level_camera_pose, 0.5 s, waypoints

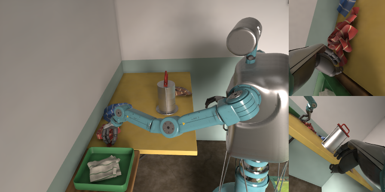R 350 840 1290, -63 75 22, -71 -67 24, 29, tips 15 25 124, 21 69 125, 4 69 125. L -252 840 1021, -9 95 -31, 81 -11 -57, 16, tips 15 -31 123, 21 -61 124, 4 -63 125. Base. Camera 865, -4 48 87, 100 8 0
R588710573437575522429433524029t500500500i500500500m500500500 L437710505491595469581489443016t500500500i500500500m500500500 B500500500

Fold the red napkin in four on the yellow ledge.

R588710573437574522430433524030 L437713505490595469581490443020t500502501i500496501m500499501
